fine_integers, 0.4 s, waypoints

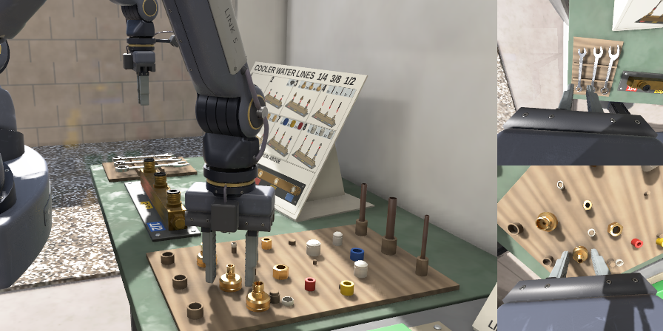R 400 -225 808, -1 0 -100, 87 -50 0, 43. L 409 492 950, 0 0 -100, 0 -100 0, 24. Base. Camera 195 -843 1131, 34 91 -26, 94 -35 1
40048,-22511,80789,27197,15725,-120,4253,40901,49167,95036,31397,-16,-69,2371,0,0,0

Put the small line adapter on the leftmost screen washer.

40049,-22575,80514,27187,15722,-86,253,40885,49168,95038,31400,-15,-68,2371,1,-12,-1
